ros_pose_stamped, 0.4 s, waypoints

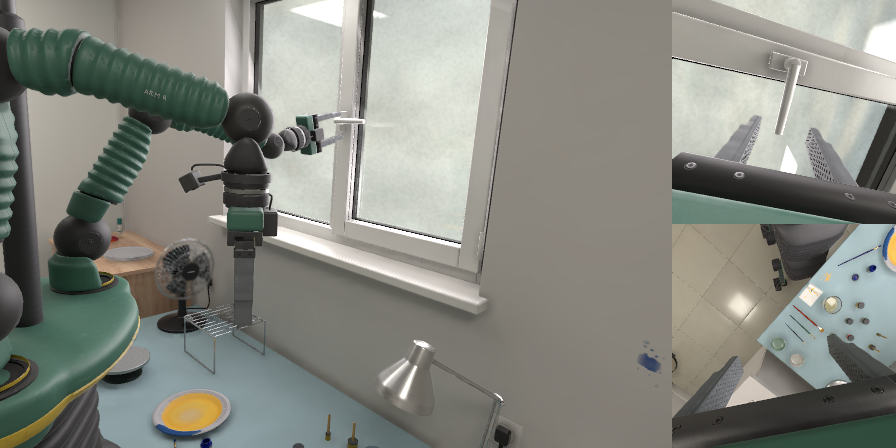R 410 -184 621, 0 0 -100, 0 100 0, 110. L 676 544 898, 79 56 26, -21 -15 97, 60. Base. Camera 414 -809 868, 20 96 -20, 98 -19 6
right_pose: {position: {x: 0.4101, y: -0.1843, z: 0.6210}, orientation: {x: 0.000, y: -1.000, z: 0.000, w: 0.001}}
right_gripper: {position: 0.1100}
left_pose: {position: {x: 0.6760, y: 0.5437, z: 0.8981}, orientation: {x: 0.282, y: 0.541, z: 0.704, w: 0.364}}
left_gripper: {position: 0.0599}
base: {forward: 0.0000, left: 0.0000, turn_left: 0.000}

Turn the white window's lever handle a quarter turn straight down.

right_pose: {position: {x: 0.4105, y: -0.1838, z: 0.6209}, orientation: {x: 0.000, y: -1.000, z: 0.000, w: 0.001}}
left_pose: {position: {x: 0.7376, y: 0.5663, z: 0.9110}, orientation: {x: 0.277, y: 0.542, z: 0.704, w: 0.365}}
left_gripper: {position: 0.0421}
base: {forward: -0.0001, left: 0.0000, turn_left: 0.000}
